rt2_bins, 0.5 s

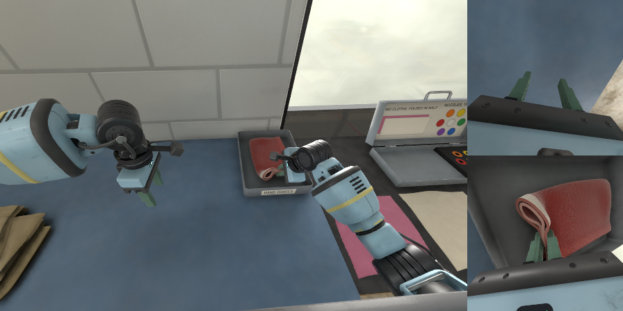R 606 -209 836, 46 20 -86, 88 0 47, 10. L 452 178 972, 0 0 -100, -100 6 0, 53. Base. Head -4 45. Camera 160 -6 1381, 71 -5 -71, -7 -100 0

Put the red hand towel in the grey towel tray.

0 129 128 128 128 130 128 198 128 128 128 128 128 128 132 128 128 128 128 128
